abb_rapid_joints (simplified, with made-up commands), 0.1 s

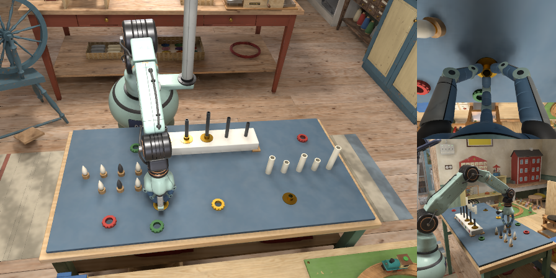R joints -5 33 80 -1 55 -54, 557 53 30, 1 0 -100, 50 86 1, 16, tips 0 -16 145, 15 8 145, -14 8 145. Torso joints 162. Base. Camera 1187 59 913, -71 15 -69, 15 99 6
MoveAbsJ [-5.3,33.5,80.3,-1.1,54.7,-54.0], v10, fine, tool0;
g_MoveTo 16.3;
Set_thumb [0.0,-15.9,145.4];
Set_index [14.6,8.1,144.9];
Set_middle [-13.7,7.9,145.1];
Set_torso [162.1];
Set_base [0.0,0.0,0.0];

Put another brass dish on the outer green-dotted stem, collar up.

g_MoveTo 1.3;
Set_thumb [0.0,-7.9,142.1];
Set_index [4.3,2.2,139.9];
Set_middle [-3.4,2.0,140.0];
Set_base [-0.1,-0.1,0.0];
